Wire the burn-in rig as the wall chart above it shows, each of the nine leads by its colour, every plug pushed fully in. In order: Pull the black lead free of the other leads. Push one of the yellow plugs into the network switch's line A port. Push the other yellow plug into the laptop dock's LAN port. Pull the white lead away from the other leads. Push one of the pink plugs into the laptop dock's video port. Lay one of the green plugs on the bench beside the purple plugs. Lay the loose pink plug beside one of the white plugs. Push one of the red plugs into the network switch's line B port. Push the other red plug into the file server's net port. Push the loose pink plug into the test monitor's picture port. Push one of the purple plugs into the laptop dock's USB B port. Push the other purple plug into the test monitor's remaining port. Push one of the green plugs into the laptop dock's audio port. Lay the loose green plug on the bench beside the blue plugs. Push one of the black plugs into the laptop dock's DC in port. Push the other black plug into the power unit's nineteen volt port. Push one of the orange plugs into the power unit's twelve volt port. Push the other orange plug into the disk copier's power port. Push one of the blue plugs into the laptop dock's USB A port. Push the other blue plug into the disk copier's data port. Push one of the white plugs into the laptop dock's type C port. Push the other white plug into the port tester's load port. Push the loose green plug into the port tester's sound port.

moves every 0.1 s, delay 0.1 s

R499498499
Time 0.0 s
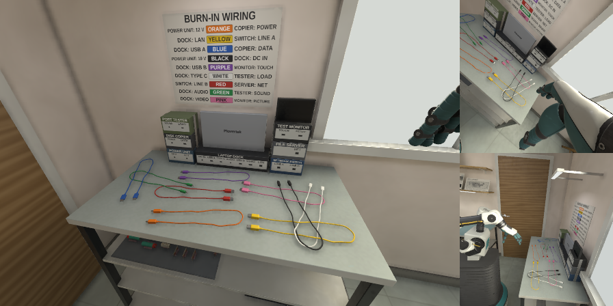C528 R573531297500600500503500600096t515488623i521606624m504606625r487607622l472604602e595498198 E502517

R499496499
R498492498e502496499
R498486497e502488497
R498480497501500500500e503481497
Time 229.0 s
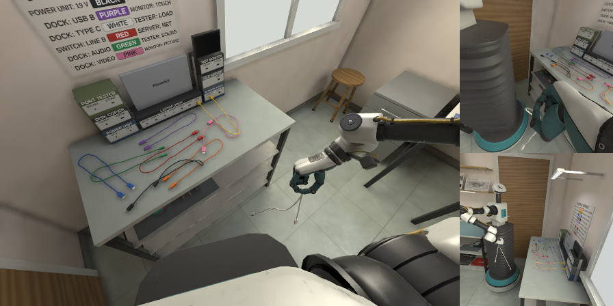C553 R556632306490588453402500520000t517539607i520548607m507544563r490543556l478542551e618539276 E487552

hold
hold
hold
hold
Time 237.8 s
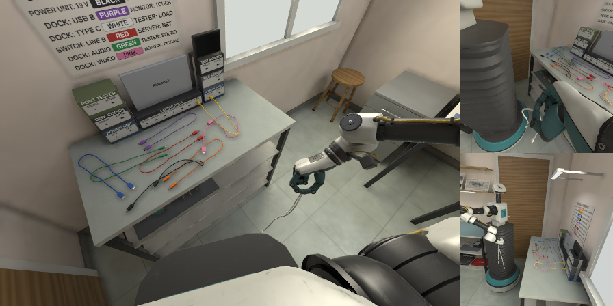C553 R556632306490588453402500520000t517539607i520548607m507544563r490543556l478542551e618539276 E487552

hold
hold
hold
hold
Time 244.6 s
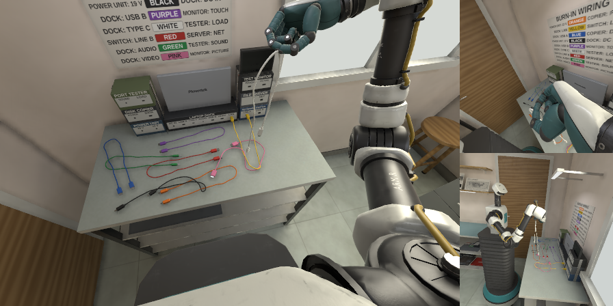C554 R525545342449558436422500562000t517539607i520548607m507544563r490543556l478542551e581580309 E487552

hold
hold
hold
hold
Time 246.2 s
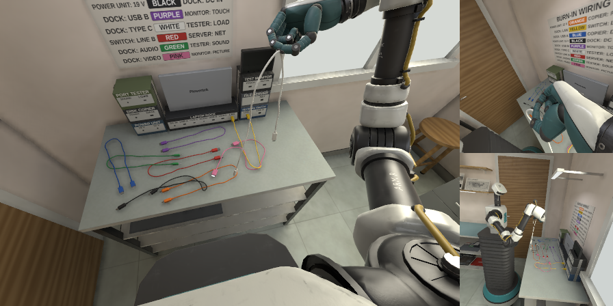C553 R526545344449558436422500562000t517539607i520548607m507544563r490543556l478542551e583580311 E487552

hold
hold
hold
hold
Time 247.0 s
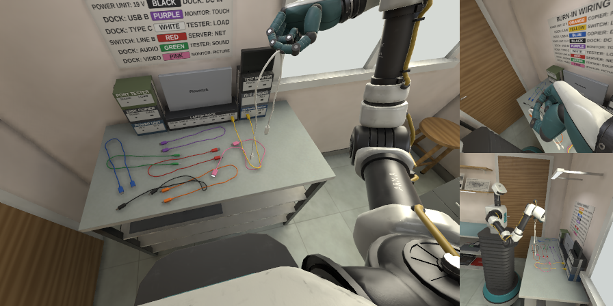C553 R526545344449558436422500562000t517539607i520548607m507544563r490543556l478542551e583580311 E487552

hold
hold
hold
hold
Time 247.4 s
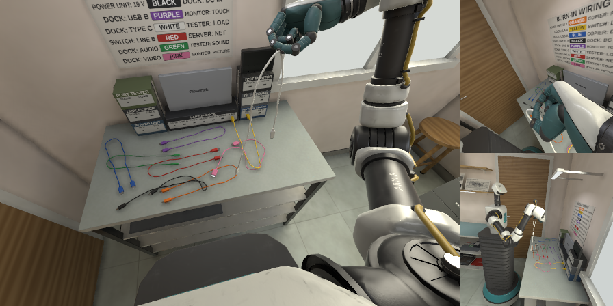C553 R526545344449558436422500562000t517539607i520548607m507544563r490543556l478542551e583580311 E487552

hold
hold
hold
hold
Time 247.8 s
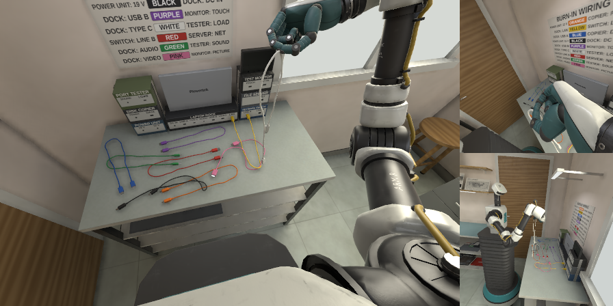C553 R526545344449558436422500562000t517539607i520548607m507544563r490543556l478542551e583580311 E487552

hold
hold
hold
hold
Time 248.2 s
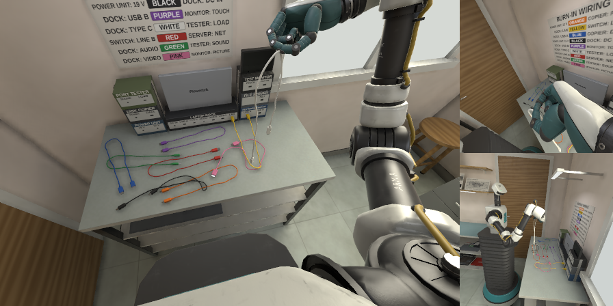C553 R526545344449558436422500562000t517539607i520548607m507544563r490543556l478542551e583580311 E487552

hold
hold
hold
hold
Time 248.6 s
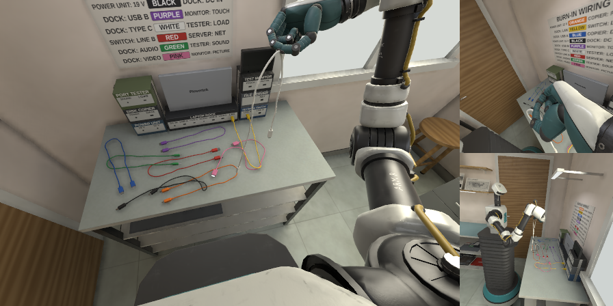C553 R526545344449558436422500562000t517539607i520548607m507544563r490543556l478542551e583580311 E487552

hold
hold
hold
hold
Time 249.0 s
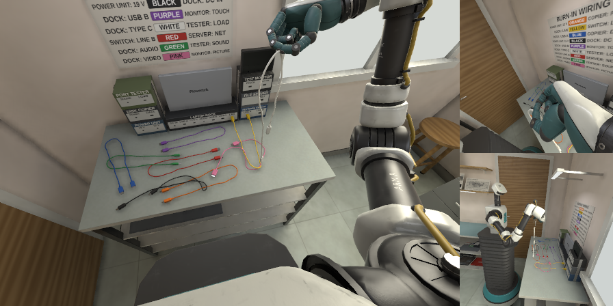C553 R526545344449558436422500562000t517539607i520548607m507544563r490543556l478542551e583580311 E487552

hold
hold
hold
hold
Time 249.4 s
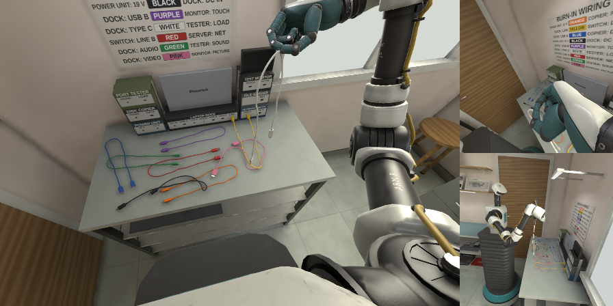C553 R526545344449558436422500562000t517539607i520548607m507544563r490543556l478542551e583580311 E487552

hold
hold
hold
hold
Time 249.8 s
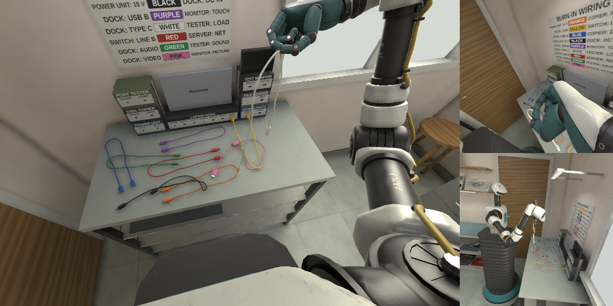C553 R526545344449558436422500562000t517539607i520548607m507544563r490543556l478542551e583580311 E487552

hold
hold
hold
hold
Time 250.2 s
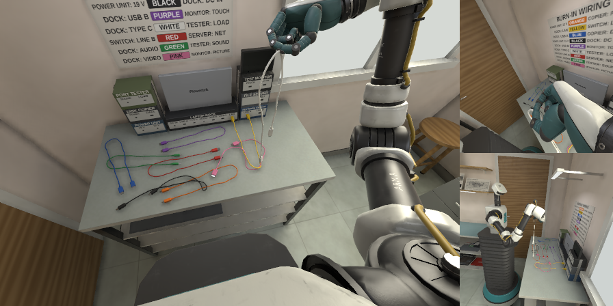C553 R526545344449558436422500562000t517539607i520548607m507544563r490543556l478542551e583580311 E487552

hold
hold
hold
hold
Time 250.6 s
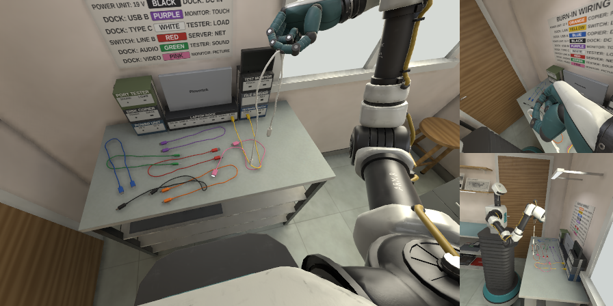C553 R526545344449558436422500562000t517539607i520548607m507544563r490543556l478542551e583580311 E487552

hold
hold
hold
hold
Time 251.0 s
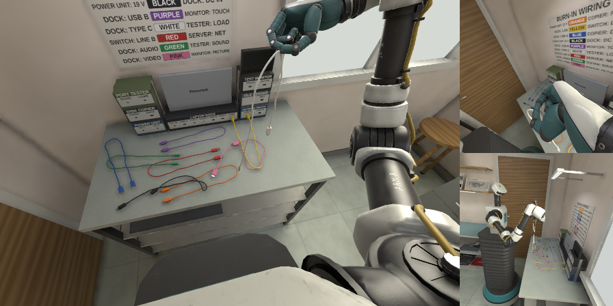C553 R526545344449558436422500562000t517539607i520548607m507544563r490543556l478542551e583580311 E487552

hold
hold
hold
hold
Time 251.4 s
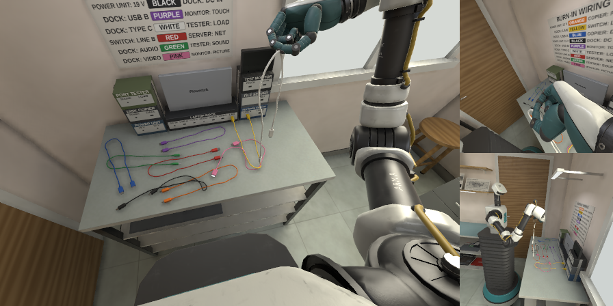C553 R526545344449558436422500562000t517539607i520548607m507544563r490543556l478542551e583580311 E487552

hold
hold
hold
hold
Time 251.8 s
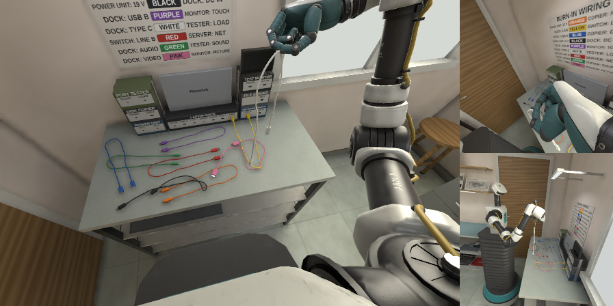C553 R526545344449558436422500562000t517539607i520548607m507544563r490543556l478542551e583580311 E487552

hold
hold
hold
hold
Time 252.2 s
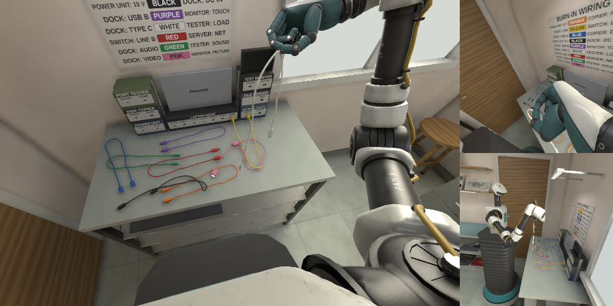C553 R526545344449558436422500562000t517539607i520548607m507544563r490543556l478542551e583580311 E487552

hold
hold
hold
hold
